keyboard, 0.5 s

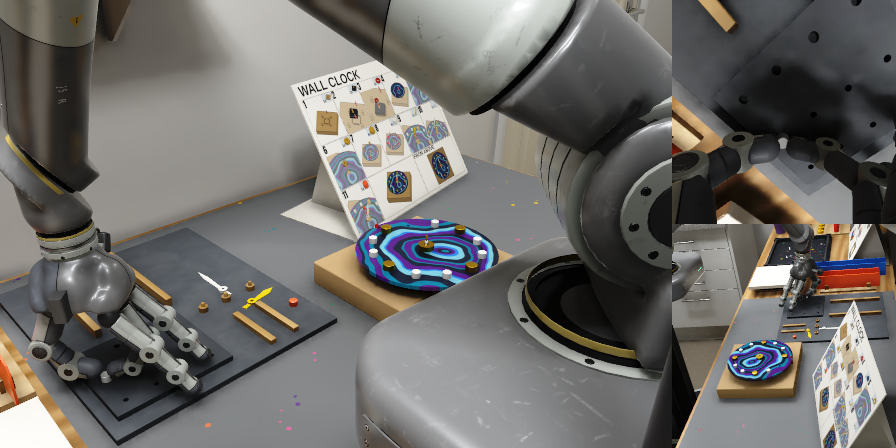R -287 503 604, 5 100 0, 100 -5 1, 5, tips 0 -16 158, 30 112 167, 0 12 160, -30 112 167. Base. Camera 529, 0 44 90, 100 1 0

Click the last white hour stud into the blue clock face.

> r4 x5 index 0 -9 5 ring 0 -9 5
